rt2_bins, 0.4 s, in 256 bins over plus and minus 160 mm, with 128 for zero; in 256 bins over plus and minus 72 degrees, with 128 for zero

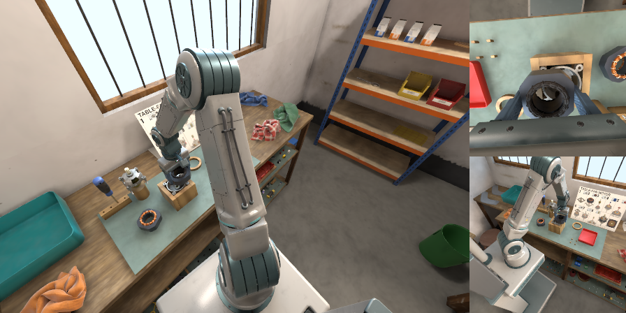R 516 -35 141, 0 0 -100, -16 99 0, 80. Base. Camera -14 100 781, 53 -43 -73, -63 -77 0

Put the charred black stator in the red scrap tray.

0 138 53 130 128 128 127 94 128 128 128
